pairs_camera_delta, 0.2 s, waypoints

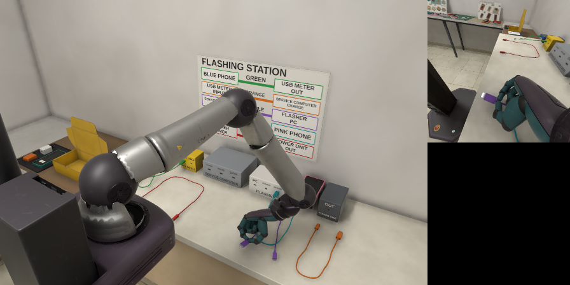R 110 320 1018, -30 95 9, -73 -29 62, 0, tips 18 39 106, 19 55 108, 6 45 64, -10 42 57, -22 42 52. Base. Camera 1723, -2 -88 -47

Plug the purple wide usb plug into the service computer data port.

position x=-35 y=-11 z=+22 rotation rx=-1.4 ry=+21.8 rz=+15.6 grip=+1 thumb thumb_x=+1 thumb_y=+4 thumb_z=-2 index index_x=+0 index_y=-5 index_z=-3 middle middle_x=+0 middle_y=+0 middle_z=+1 ring ring_x=+0 ring_y=-1 ring_z=+1 little little_x=+1 little_y=-1 little_z=+0 | base forward=+0 left=+0 turn_left=+0.0
